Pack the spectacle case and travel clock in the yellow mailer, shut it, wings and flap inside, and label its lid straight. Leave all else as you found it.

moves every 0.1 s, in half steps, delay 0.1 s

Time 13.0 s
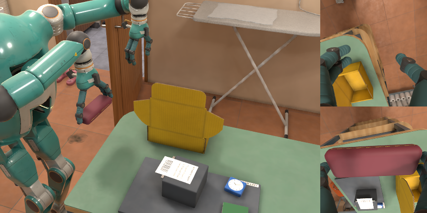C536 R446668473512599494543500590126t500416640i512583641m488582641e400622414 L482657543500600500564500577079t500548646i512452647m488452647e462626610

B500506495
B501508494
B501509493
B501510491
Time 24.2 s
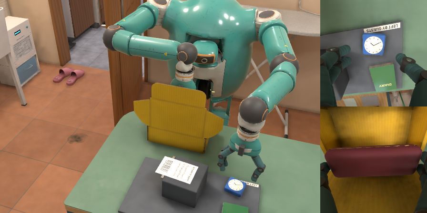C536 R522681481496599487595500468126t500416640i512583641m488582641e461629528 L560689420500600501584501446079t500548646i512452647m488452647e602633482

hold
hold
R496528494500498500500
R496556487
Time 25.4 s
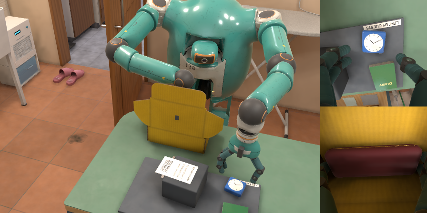C536 R521705477496599487595500470126t500416640i512584641m488583641e463643529 L560689420500600500584500446079t500548646i512452647m488452647e601633482

R500500500t500498498i500502498m500502498
Rt500497497i500503497m500503497
Rt500497498i500503498m500503498
Rm500503498
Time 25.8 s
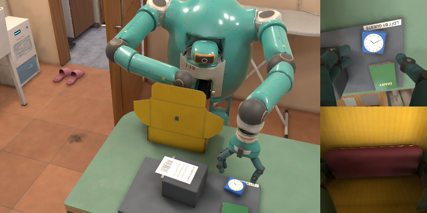C536 R521705477496599487595500470126t500413637i512587638m488586639e463643529 L560689420500600500584500446079t500548646i512452647m488452647e601633482

Rt500498499i500502499
Rm500502499
Rt500499499
hold
Rt500499500 L500504500t500498500i500502500m500502500
L501524503500502500500t500496500
L502546505t500499500
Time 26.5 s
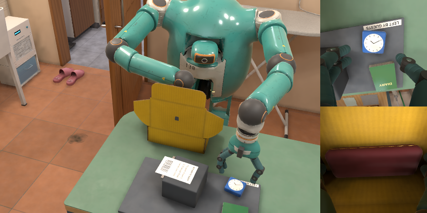C536 R521705477496599487595500470126t500410636i512588638m488588638e463643529 L560691420500600500584500446076t500547646i512453647m488453647e602634482

L504556504t500497500
L503550504498502499500t500502500i500499500m500499500
L501542503t500498500i500502500m500502500
L499534502t500494500i500506500m500506500
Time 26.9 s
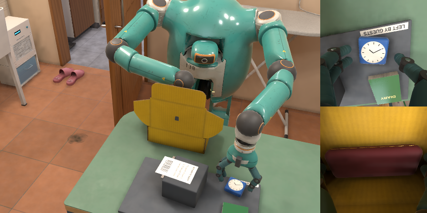C536 R521705477496599487595500470126t500410636i512588638m488588638e463643529 L561702421500600500583500445075t500546646i512454647m488454647e603640483

L500520500t500501500i500501500m500501500
Lt500502500
hold
Lt500496500i500504500m500504500
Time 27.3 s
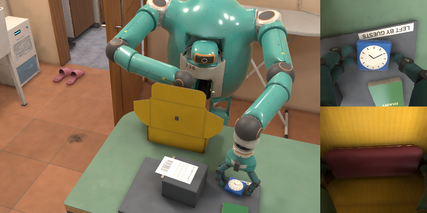C536 R521705477496599487595500470126t500410636i512588638m488588638e463643529 L560705421500600500583500445073t500546646i512456647m488456647e603641483

hold
hold
Lt500495500i500505500m500505500
Lt500495500i500505500m500505500
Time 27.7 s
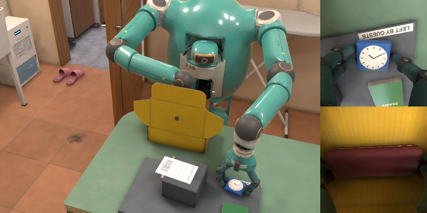C536 R521705477496599487595500470126t500410636i512588638m488588638e463643529 L560705421500600500583500445064t500541646i512460647m488460647e603641483

Lt500495500i500505500m500505500
Lt500495500i500505500m500505500
Lt500495500i500505500m500505500
Lt500495500i500505500m500505500
Lt500498499i500502499m500502499
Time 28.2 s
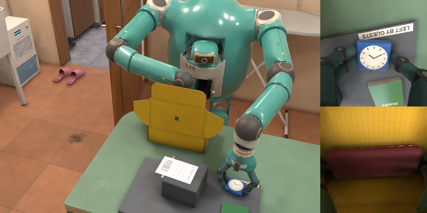C536 R521705477496599487595500470126t500410636i512588638m488588638e463643529 L560705421500600500583500445053t500536646i512465647m488466647e603641483

Lt500495499i500504499m500504499
Lt500491498i500506499m500506499
Lt500490498i500507499m500507499
Lt500490498
Li500508499m500507499
hold
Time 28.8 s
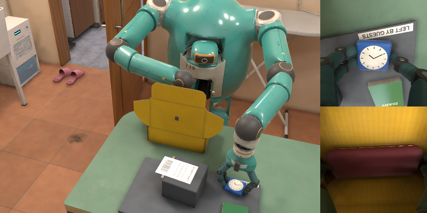C536 R521705477496599487595500470126t500410636i512588638m488588638e463643529 L560705421500600500583500445052t500535645i512466647m488466647e603641483

hold
R500472500 L499470502
R501444503 L502444505e521468495
R504434506 L514446525499496502500e558472496
R504442511 L529470550502494501500e590492498
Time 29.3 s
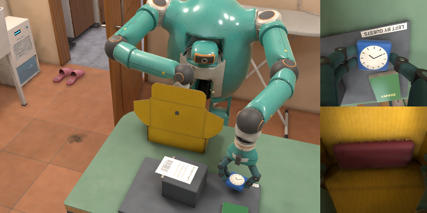C536 R521696477496599487595500470126t500410636i512588638m488588638e462638528 L561696423500600499584499446052t500535645i512466647m488466647e609637482

R502442510500498500500t500504503i500498502m500497502 L536480563502494501500
R484442523502482501500t500513508i500489507m500488507 L540484576503494499500
R461436538504462502500t500513508m500488507e453458526 L543480589500494500500
R437446554505452503500t500513506i500488507m500489507e433462545 L540480603502494501500
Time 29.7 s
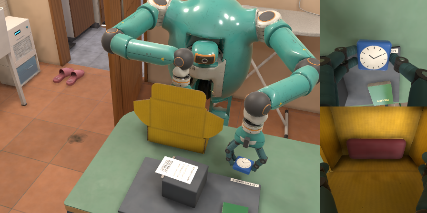C536 R517683482497599487599501483126t500420642i512581642m488580642e456631531 L570692439500600499586499450052t500535645i512466647m488466647e631637484

R420456561505448503500t500510503i500489504m500491504 L530478609502492501500
R406464558505446503500i500490503m500491503 L500476607503490499500
R399462550507442504500i500489501m500490501 L468472600503490499500
R395458530507434504500t500502500i500487500m500487500 L436474587502492501500
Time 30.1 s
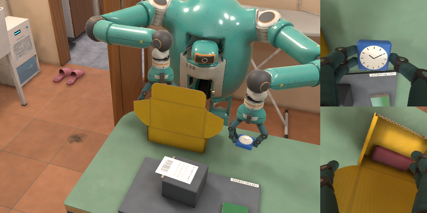C536 R498674495499599490597503524122t500429646i512569647m488569647e439625546 L572687461500600499590499455052t500535645i512466647m488466647e643635488

R396452511508426502500t500504500i500488500m500488500 L415478571502494501500
R394450496509426504500t500510500i500488500m500488500 L402484561503494499500e419496475
R395448490507428504500t500510500i500488500m500488500 L396488555502494501500
R402450495505434503500t500509500i500488500m500488500 L397492553502494501500
